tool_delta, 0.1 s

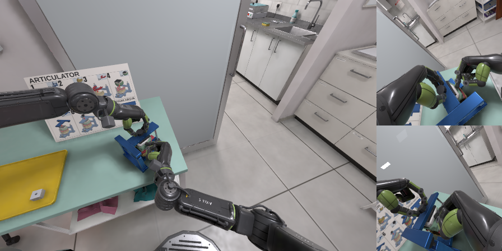R -157 464 340, -80 20 57, 58 0 81, 0, tips 21 44 81, 18 42 122, 6 44 74, -10 40 66, -22 39 60. L -188 420 368, 0 100 -1, -75 0 -67, 20, tips 16 -29 124, 23 -64 125, 6 -64 125, -10 -43 56, -22 -42 51. Base. Camera 568, 0 72 69, 100 0 0

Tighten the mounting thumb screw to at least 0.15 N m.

R498500500500500500500t500500500i500499500m500500500r500500501l500500501 L497501501500500533485t501480494i498511497m500508497r500499500l500500500 B500500500
